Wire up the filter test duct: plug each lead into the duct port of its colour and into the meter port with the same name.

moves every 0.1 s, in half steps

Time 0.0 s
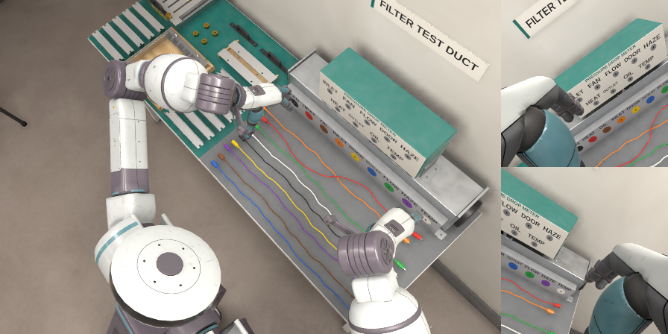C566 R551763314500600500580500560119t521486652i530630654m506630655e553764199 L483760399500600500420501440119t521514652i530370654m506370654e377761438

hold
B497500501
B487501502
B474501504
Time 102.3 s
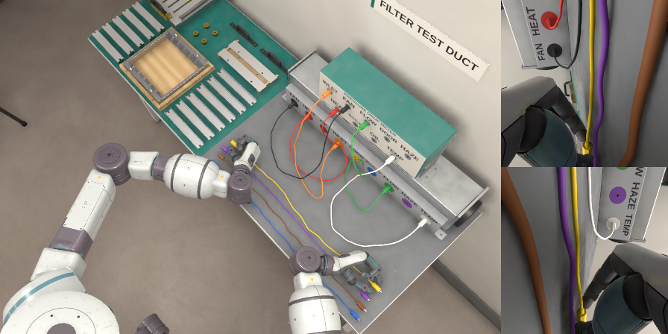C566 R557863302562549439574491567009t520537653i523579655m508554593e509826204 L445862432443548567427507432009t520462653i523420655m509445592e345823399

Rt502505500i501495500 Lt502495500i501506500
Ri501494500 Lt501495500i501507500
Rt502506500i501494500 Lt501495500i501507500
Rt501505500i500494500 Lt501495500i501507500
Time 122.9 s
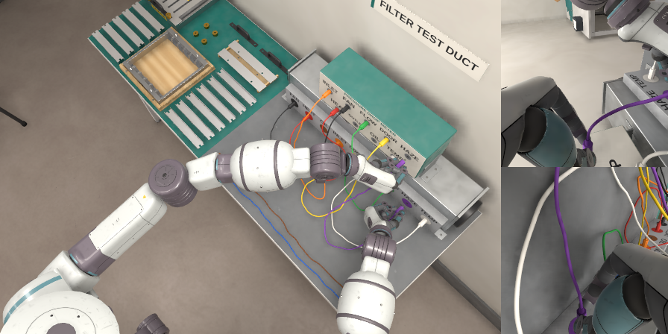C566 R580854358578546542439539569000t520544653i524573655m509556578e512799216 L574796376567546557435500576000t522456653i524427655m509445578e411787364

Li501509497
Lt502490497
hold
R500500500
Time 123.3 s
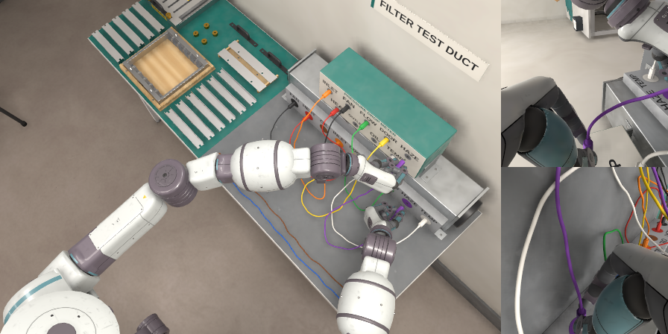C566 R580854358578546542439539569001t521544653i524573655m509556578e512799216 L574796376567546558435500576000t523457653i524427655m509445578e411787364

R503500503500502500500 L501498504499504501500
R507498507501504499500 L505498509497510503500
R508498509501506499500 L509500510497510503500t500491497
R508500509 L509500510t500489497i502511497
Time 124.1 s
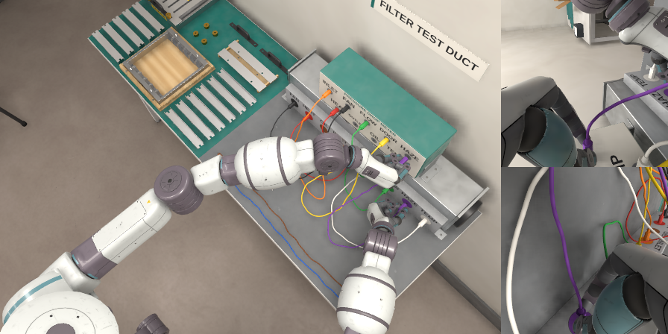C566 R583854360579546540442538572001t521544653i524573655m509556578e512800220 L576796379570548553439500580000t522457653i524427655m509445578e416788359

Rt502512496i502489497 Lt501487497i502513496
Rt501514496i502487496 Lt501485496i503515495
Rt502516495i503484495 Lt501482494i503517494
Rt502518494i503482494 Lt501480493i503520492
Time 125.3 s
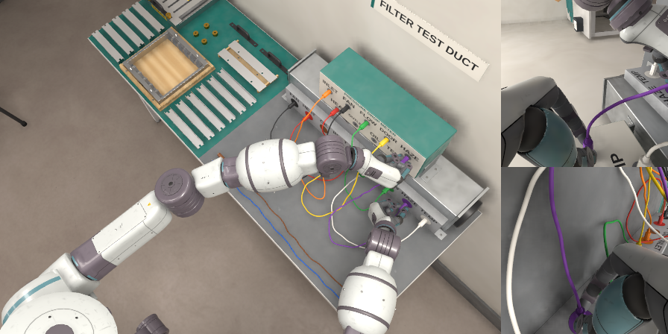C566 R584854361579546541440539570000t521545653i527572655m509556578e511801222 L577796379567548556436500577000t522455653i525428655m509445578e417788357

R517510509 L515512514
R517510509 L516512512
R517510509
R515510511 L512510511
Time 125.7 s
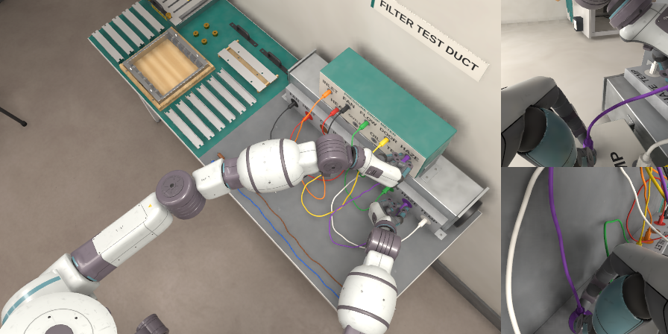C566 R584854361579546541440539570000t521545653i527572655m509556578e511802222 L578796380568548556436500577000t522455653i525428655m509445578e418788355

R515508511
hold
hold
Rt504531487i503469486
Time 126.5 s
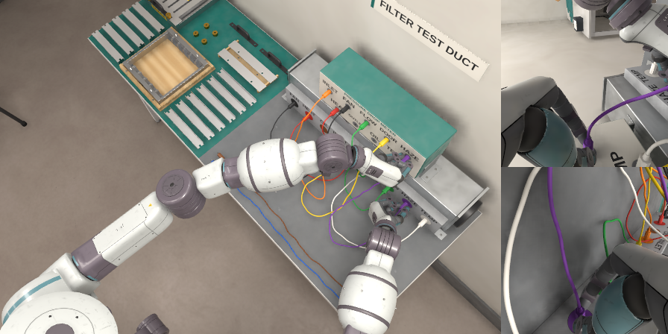C566 R584854361579546541440539570002t521543653i527575655m509556578e511802222 L578796380567549556436500577000t522455653i525428655m509445578e418788356

R501502499t500500499e502490496
R499502496500498500500t500499500i500501500e502490490
R492504491t500497500i500502499
R486510488500498500500i500502499
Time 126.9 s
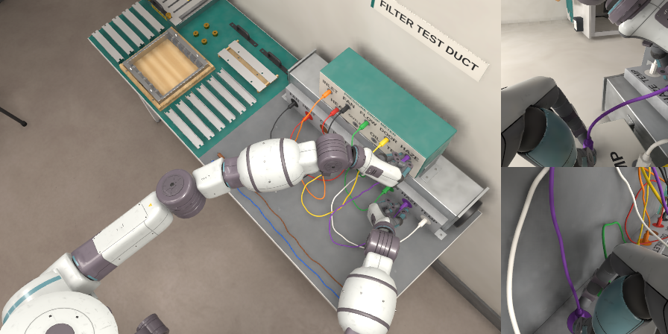C566 R583853360578546542440539570004t521542653i527577655m509556578e512800220 L578796380567549556436500577000t522456653i525428654m509445578e418788356

R484512488501498499500
R485512489t500498500i498501500m500499505
R493510493i498500500m500499507
Ri498500500m500500507
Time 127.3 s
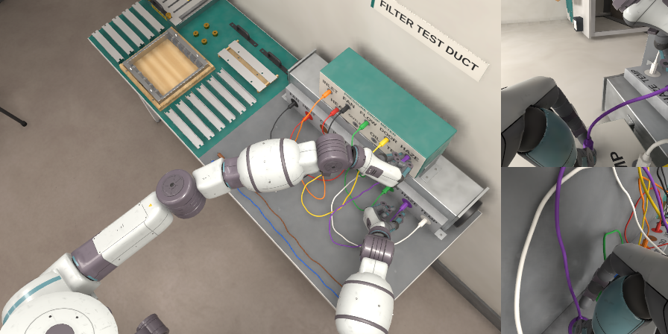C566 R579854357579545543440539570007t521539653i525578654m509555584e512800216 L578796380567548556436500577000t522456653i525428654m509445578e418788356

Rm500500508
Ri499500500m500500507
Rm500500503
Rt500499500m500500502
R504508502m500500502
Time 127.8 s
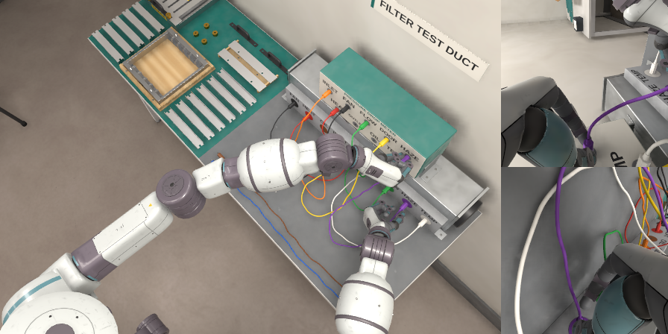C566 R579854357578545543440539570007t521539653i524578654m509555591e512800215 L578796380567549556436500577000t522456653i525428654m509445578e418788356

R508510503
R508510503
R506508503
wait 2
R506506503t501502500i500499500
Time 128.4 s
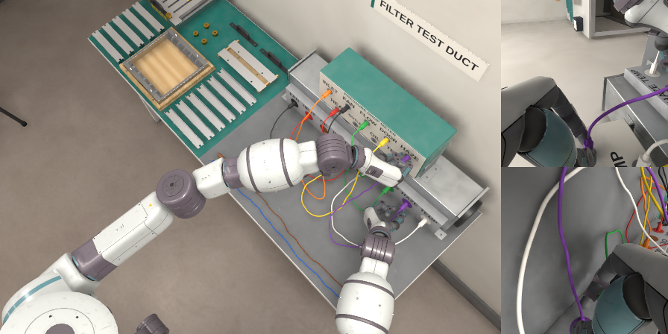C566 R580855358578545543440539570008t521538653i524578654m509555593e512800216 L578796380567549556436500577000t522456653i525428654m509445578e418788356

R508506503t501504500i500497500
hold
Rt500504500i500497500
Rt500503500i500497500
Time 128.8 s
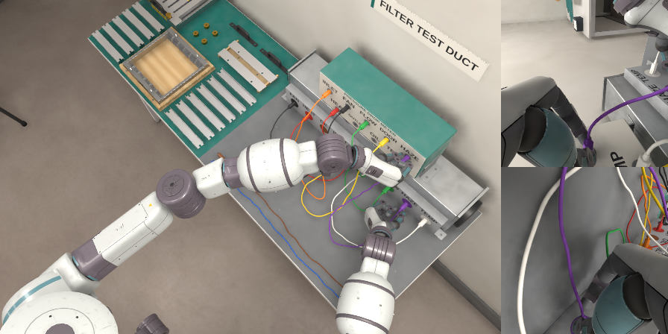C566 R580855358578545543440539570002t522542653i524575654m509555593e512801216 L578796380567549556436500577000t522456653i525428654m509445578e418788356

Rt499503500i500497500
Rt500503500i501497500
Rt500503500i500497500
R506506503t500504500i500497500
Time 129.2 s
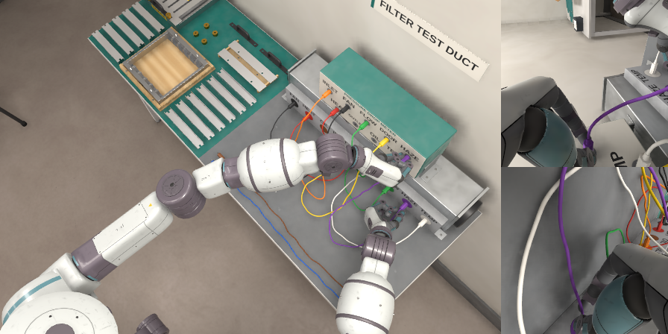C566 R580855358578545543440539570000t521546653i524571655m509555593e512801216 L578796380567549556436500577000t522456653i525428654m509445578e418788356

R508506506t500501500i500497500
R509506510t500499500i500499500
R512506511t501505499i501496499m500500499
R515506511t501511497i502491497m500499496
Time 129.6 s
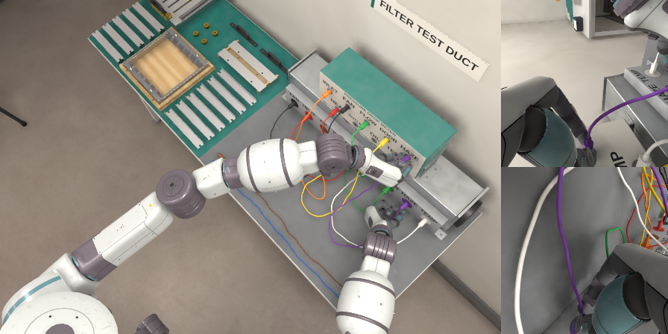C566 R581855359578545543440539570000t522546653i524570655m509555593e512801218 L578796380567548556436500577000t522456653i525428654m509445578e418788356

R518506511t500507498i501495498
R519506512m500500496
R519508512m500500497
R521508514i500495499
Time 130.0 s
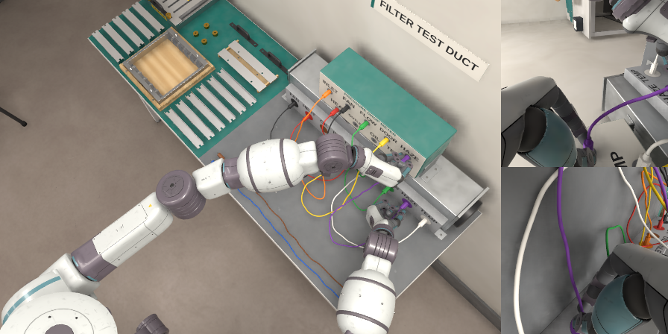C566 R582855359578545543440539570000t524547653i525570654m509554587e512802219 L578796380568548556436500577000t522456653i525428654m509445578e418788355

hold
R521510514
hold
hold
R518510511 L511508506t502475491i503524490
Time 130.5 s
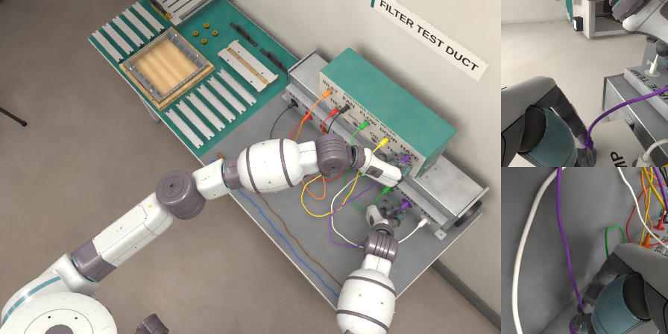C566 R582855359578545543440539570000t524547653i525569655m509554587e512802219 L578796380568548556436500577000t522456653i525428654m509445578e418788355

R515508508t498502499i500499499m500500501 L508506506t501491497i501508497
R512508505t498495500i499505500m500500504e500496503 L507504505t501500500i501500500
R510506505t498491500i499510500m500500506 L506502503t500501500i501499500
R507506502t498490501i498510501 L501502501
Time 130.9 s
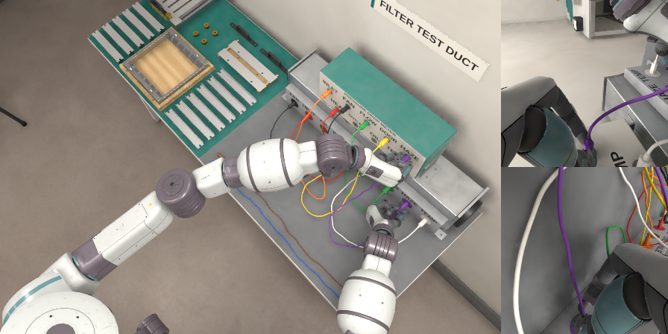C566 R582855359578545543440539570000t523543653i524573654m509554590e512801219 L578796380567548556436500577002t522458653i525427655m509445578e418787356

R500504497t498492501i498509501 L499502499t500500499i500499500e494492508
R488492489t499497500i499503500 L486498491500498500500t500502500i500497500
R478478482i500501500 L474492480t500505500i499495500m500501504
R469472471t500501500i500499500 L458490465500498500500t500505500i499495500m500501507
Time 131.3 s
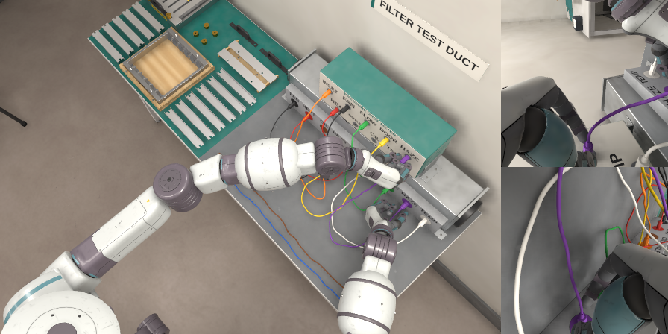C566 R581854358578545543440539570011t521536653i523580655m509554593e512799216 L576796378567548557435500576006t522460653i525423655m509445579e414786361

R459466467500502500500i500499500 L447490456500496500500t500503500i499497500m499499509
R451454458501504501500e502460439 L433492447499494501500m499500508e437466559
R440446452501504501500e499456431 L421492442499492501500m500500507e430464557
R435442446e497462425 L407494444500490500500e428472557
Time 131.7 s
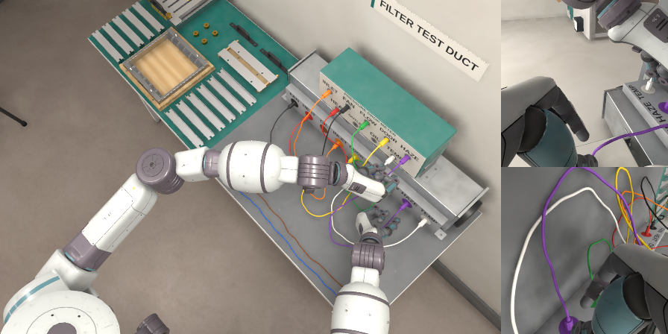C566 R570845349579545541441538572010t521537653i523580655m509554593e513792203 L562794368564548560432500573010t521464653i524420655m508446590e401780373

R432442443501504501500e495470426 L401500452499486499500e429486553
R434446441503508500500e493476426 L397512472497480500500m500500501
R432448440503512500500 L397518490499476501500
R432456437506518500500 L399526513500472500500
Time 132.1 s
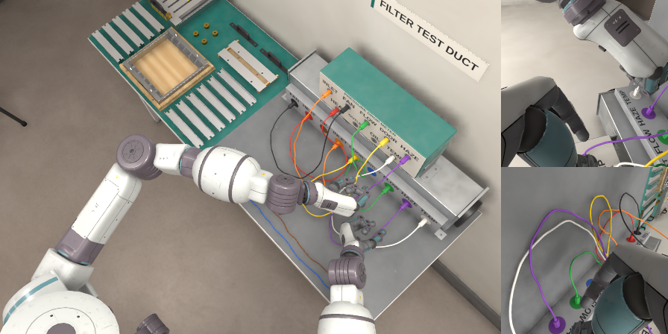C566 R556833337582544538445537575010t521537653i523580655m509554593e511787187 L541795361557548567423501564010t521463653i524420655m509446592e387779383

R434466436508524500500 L402534529500468500500
R448482442508530500500 L407538540500466500500
R463500453511534501500 L411538545500466500500e452518527
R475514463511536501500 L411540548500466500500e451514526
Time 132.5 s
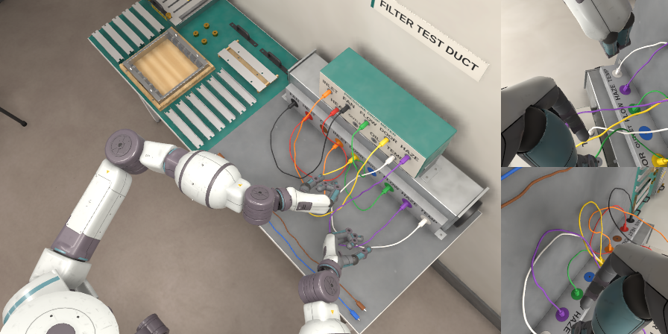C566 R545829324588542524461531587010t521537653i523580655m509554593e509789177 L520803369541547578411502546010t521463653i524420655m509446592e375784391

R483520469513536499500e501520501 L411542548500466500500e453516523
R486522472513536499500 L410540546500466500500e456520520
R487524471513536499500 L410540546500466500500e459520518
R489524473510536499500 L411540548500466500500e457516518
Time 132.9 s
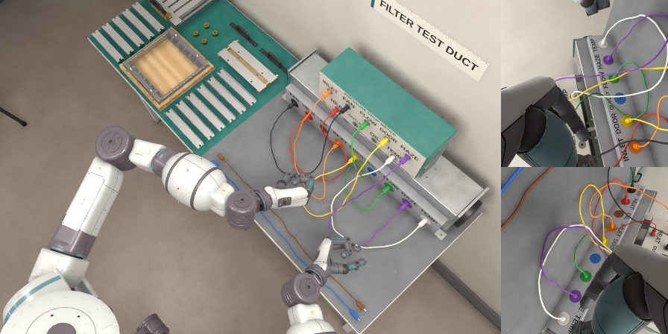C566 R542833317591540505485522596010t521537653i523580655m509554593e510794177 L501811378523547585403504524010t521463653i524420655m509446592e365788395

R489524473510536499500 L411542548500466500500e458518516
R489522475513536499500 L411540548500466500500e461520514
R487522474513536499500 L411540548500466500500e463520512
R487522474511538498500 L411540551501466501500e460518512
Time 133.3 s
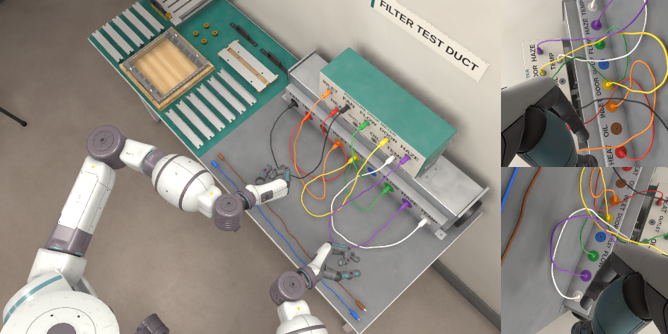C566 R540837310590541485510513599010t521537653i523580655m509554593e511798182 L481819388504547588400505502010t521463653i524420655m509446592e355792399

R489524473511538498500 L410542549501466501500e461520511
R489524475511536498500 L410540549500464500500e463520509
R490524474510536499500 L410542549500464500500e464522508
R490522474510536499500 L412542549500466500500e463522507
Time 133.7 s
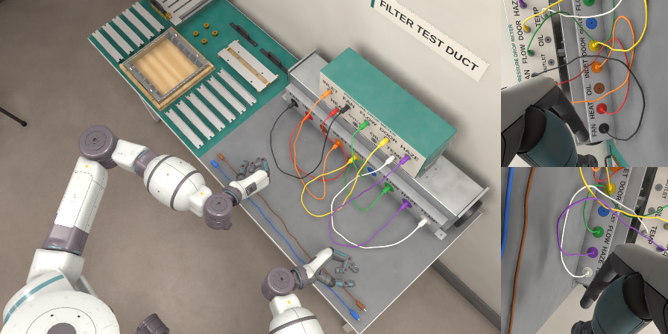C566 R537842304584542466535504593010t521537653i523580655m509554593e512803188 L462827398484547587403506478010t521463653i524420655m509446592e346796401

R493526471511536501500 L414546551500466500500e464524505
R497526473511536501500 L418552550500464500500e469528504
R500530473510534499500 L425560546500464500500e476530503
R505528476509532498500 L443568541501468501500e487534501
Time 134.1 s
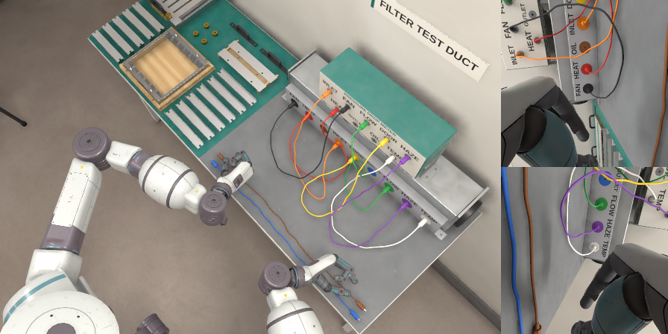C566 R536847297574546451557496582010t521537653i523580655m509554593e512807194 L444838407465548580411508456010t521463653i524420655m509446592e338801402

R508530479507528499500 L460568533501472501500e503536497
R511524485506522500500 L478560523501478501500e509530498
R511522488504516502500 L488548514500484500500e513524496
R507514493503508500500 L495526507
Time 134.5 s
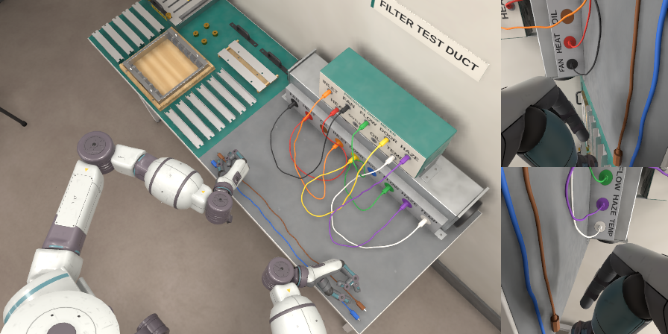C566 R538853293565549441570492571010t521537653i523580655m509554593e512811197 L437850412452548574419508442010t521463653i524420655m509446592e339808402

hold
L500500500
hold
hold
hold
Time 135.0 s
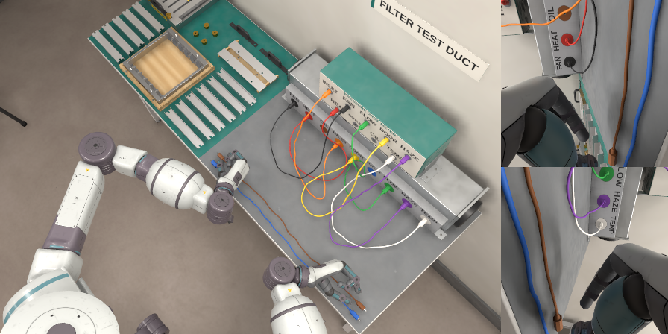C566 R538853293564549441571492570010t521537653i523580655m509554593e512811197 L437852413451548573419508441010t521463653i524420655m509446592e339808402

R499498499
R496494498
hold
hold
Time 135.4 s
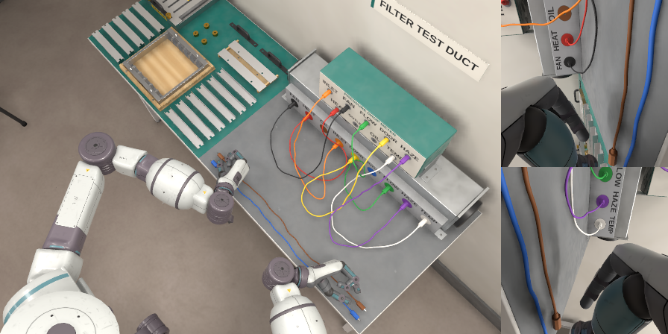C566 R537853293564549441571492570010t521537653i523580655m509554593e512811197 L437852413451548573419508441010t521463653i524420655m509446592e339808402

hold
R506520503500506500500 L501522504499490501500
R508540506500512500500 L501540507499484501500
R510548502500510500500 L500548508500488500500
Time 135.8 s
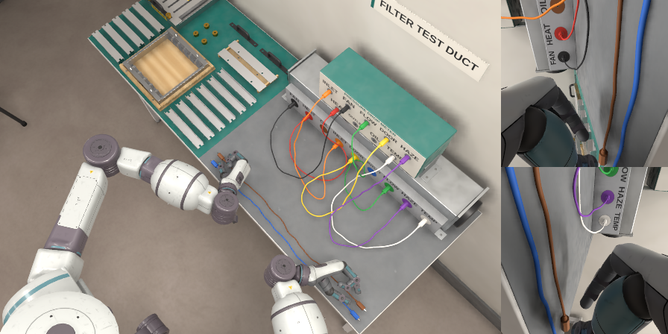C566 R538858293561549438574492566010t521537653i523580655m509554593e512813199 L437857413446548569424507436010t521463653i524420655m509446592e342811401

R509540495 L495538510
R509522486 L490522509
R511512482 L485512513e486498502
R516508482 L485508516
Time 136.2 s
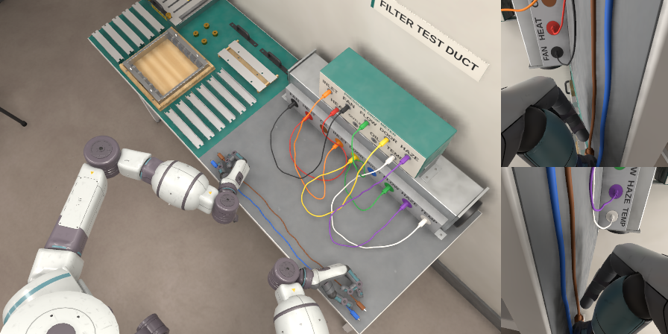C566 R541862291561549437575491566010t521537653i523580655m509554593e511816198 L435861416446548569424508435010t521463653i524420655m509446592e341814401

R516508482 L485506519
R514504485 L485506516
R511504488 L488504514
R509504492t502500500e500492494 L494504508
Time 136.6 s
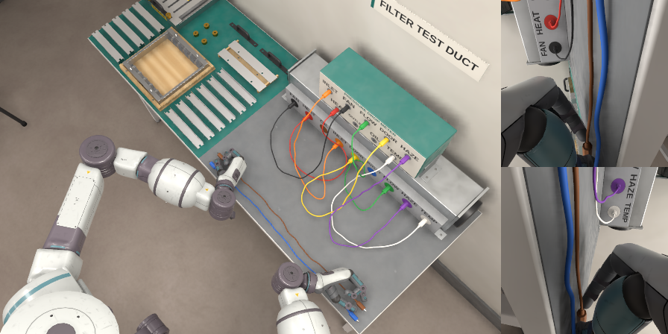C566 R543863288561549437575491566009t519537653i523580655m509554593e511816194 L432862419446548569424508435010t520463653i524420655m509446592e337813402

Re502490496 Lt502497500i500503499
Rt503499500 Lt502492499i500508498m500500497
Lt503488497i502512497m500501496
Rt503499500 Lt503489497m500500496
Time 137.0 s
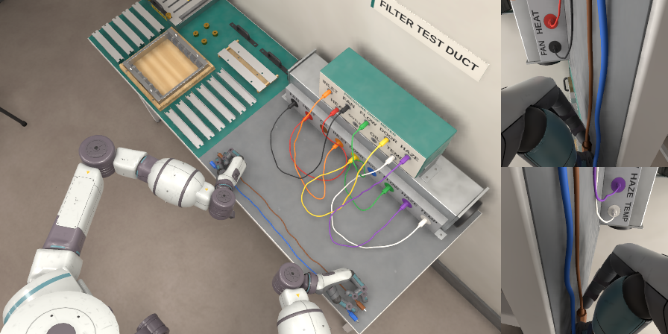C566 R544863288561549437575491566010t520537653i523580655m509554593e511815194 L432862419446548569424508435000t520457652i524426653m509446589e337813402

Rt504500500 Lt502497499i501503499m500500496
Lt501505501i499496501m500500496
hold
Rt502502500i500497500 Lt501502501i500500501m500500501
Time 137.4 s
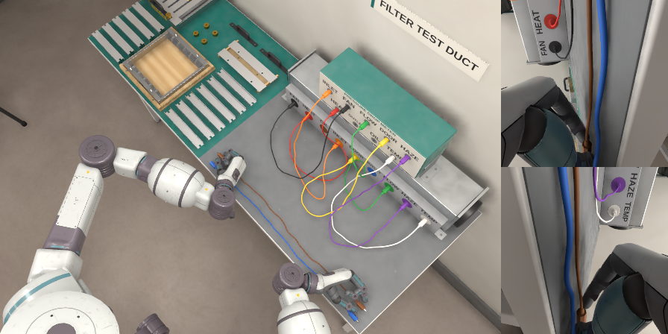C566 R544863287561549437575491566010t520537653i523580655m509554593e511815194 L432862419446548569424508435004t520459652i524423654m509446585e337813402

Rt502504500i501495500 Lt502493499i501508498m500500501
Lt503485496i503516495m500499499
Rt502504500i501495500 Lt503482495i503518494m500500496
Rt501504500i500495500 Lt503484495i503517494
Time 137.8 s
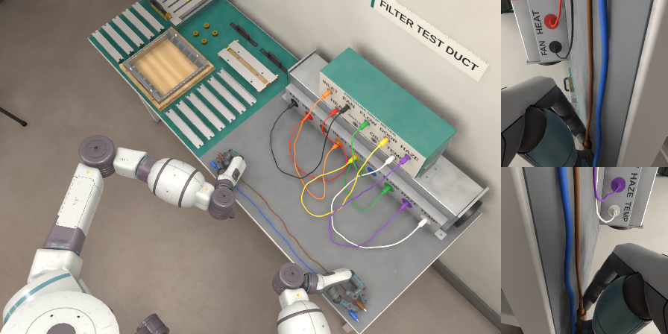C566 R544863287561549437575491566004t520540653i524575655m509554593e511815194 L432862419446548569424508435000t521455652i524426654m509445583e337813402

Rt501504500i500495500 Lm500500496
Rt501505500i500494500 Lt503484495i503518494
Rt502505499i501493498 Lm500499497
Rt503513496i503486495m500500497 Lm500499498
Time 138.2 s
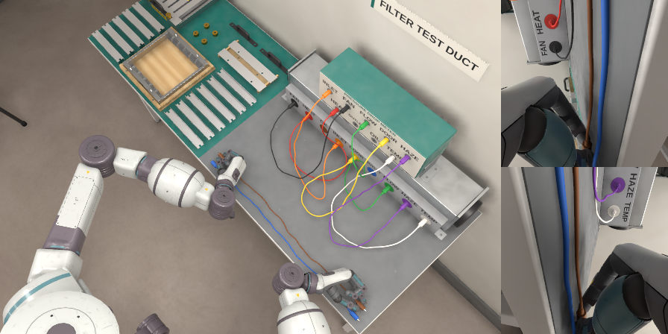C566 R544863288561549438575491566001t520542653i524572656m509554593e511815194 L432862419446548569424508435000t521455652i524427654m509445580e337813402

Rt503520493i504479491m500499496
Rt503520493i504479491m500500496
Rt503520493i504477491m500500496
Rm500500496
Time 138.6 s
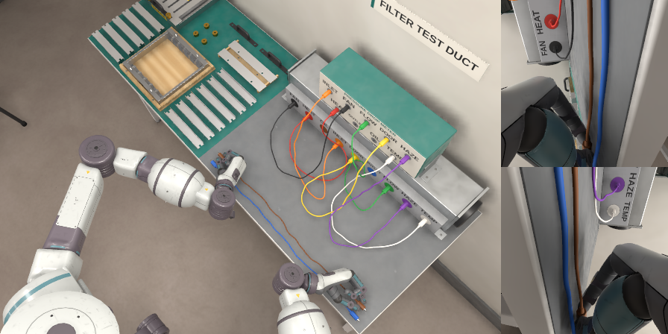C566 R544863287561549438575491566000t520544653i525572655m509554587e511815194 L432862419446548569424508435000t521455652i524427654m509444579e337813402

Rm500500496
R499506501499500501500m500500496
R497502503 L501498499
R493490507499498501500m500500496 L506486492500502503500
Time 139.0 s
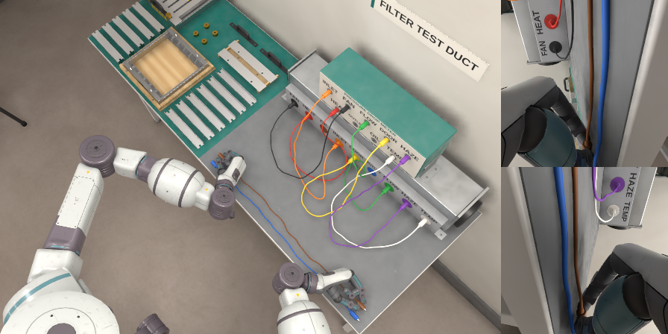C566 R544863288561548437575491566000t520544653i526572655m509554582e511815194 L432862419446548569424508435000t521456652i524427654m509444579e337813402

R486476515499496501500 L514470485500506503500t502485495i502516494
R482460522499492501500t503515495i501482493m500501497 L522454477500510506500t501491497i501510497m500500499e513472502
R479450530499488501500t503509498i500488496 L530446473500516508500t501495498i501506498e517466501
R478442544497480500500t503508498i500489497m500502499 L540448470501524510500e517466501
